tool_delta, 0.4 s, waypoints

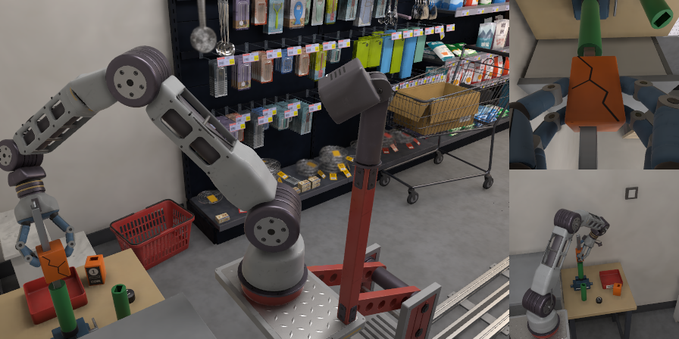R -475 620 768, 32 82 -48, 83 0 56, 47, tips 19 -30 146, 18 32 146, -18 32 146, -18 -31 146. Camera 926, 0 46 89, 100 0 0

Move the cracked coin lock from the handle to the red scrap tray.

R412500376500500500485t500532486i500453477m500453478r500545478
